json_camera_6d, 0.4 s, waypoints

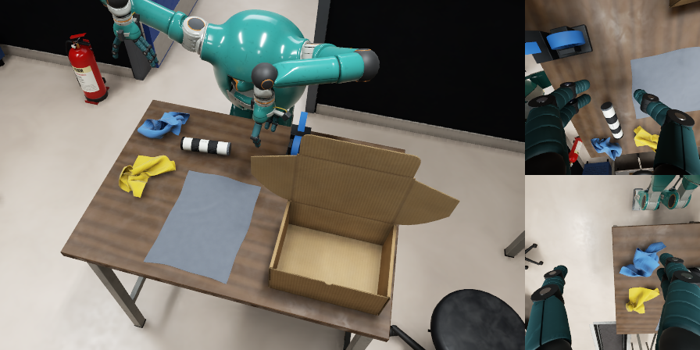R -450 -412 1487, -1 60 80, 97 20 -15, 126, tips 0 -75 146, 12 74 147, -12 74 147. L 5 -126 1322, 0 59 81, -49 70 -52, 62, tips 0 39 145, 12 -39 146, -12 -39 146. Base. Camera 1184, 1 -60 -80
{"right": {"position": [-0.450, -0.412, 1.487], "rotation": [0.250, -0.774, 0.581, 0.968, 0.203, -0.145], "gripper": 0.126, "thumb": [0.000, -0.075, 0.146], "index": [0.012, 0.074, 0.147], "middle": [-0.012, 0.074, 0.147]}, "left": {"position": [0.005, -0.126, 1.322], "rotation": [0.873, 0.395, -0.287, -0.488, 0.702, -0.519], "gripper": 0.062, "thumb": [0.000, 0.039, 0.145], "index": [0.012, -0.039, 0.146], "middle": [-0.012, -0.039, 0.146]}, "base": [0.000, 0.000, 0.000]}

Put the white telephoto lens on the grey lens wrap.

{"right": {"position": [-0.450, -0.412, 1.487], "rotation": [0.250, -0.774, 0.581, 0.968, 0.204, -0.145], "gripper": 0.126, "thumb": [0.000, -0.075, 0.146], "index": [0.012, 0.074, 0.147], "middle": [-0.012, 0.074, 0.147]}, "left": {"position": [0.027, -0.112, 1.322], "rotation": [0.953, 0.241, -0.184, -0.303, 0.767, -0.566], "gripper": 0.048, "thumb": [0.000, 0.032, 0.145], "index": [0.012, -0.032, 0.146], "middle": [-0.012, -0.032, 0.146]}, "base": [0.000, 0.000, 0.000]}
